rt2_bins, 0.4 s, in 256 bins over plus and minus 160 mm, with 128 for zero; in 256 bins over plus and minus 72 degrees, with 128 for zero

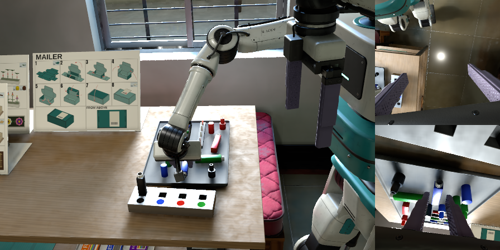R 497 -233 829, -14 -63 -76, 97 -22 0, 35. L 310 207 1200, 0 0 -100, 0 100 0, 128. Base. Camera 599 831 1591, -10 -86 -51, -99 16 -7

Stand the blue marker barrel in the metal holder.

0 128 128 111 128 128 128 186 128 128 128 128 128 128 0 128 128 128
